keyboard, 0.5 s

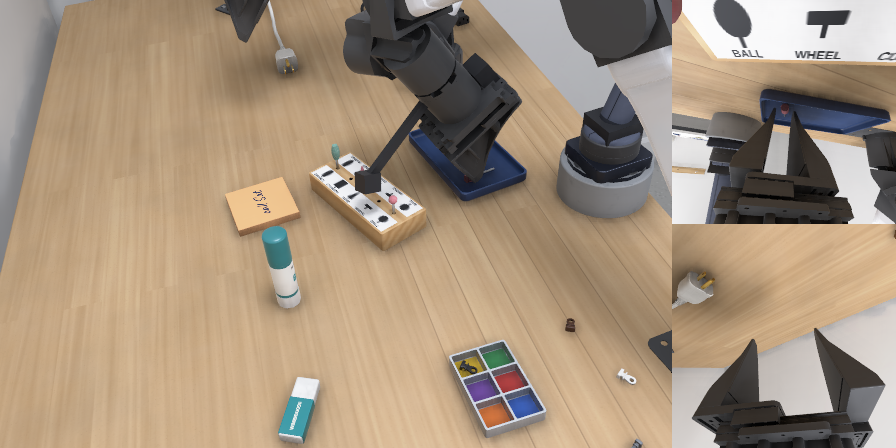R -164 411 892, -58 81 -7, -7 -14 -99, 75. L 101 517 662, 53 82 20, -35 0 94, 21. Camera 540, -8 66 75, 99 11 0

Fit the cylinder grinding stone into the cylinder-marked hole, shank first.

L> f4 x4
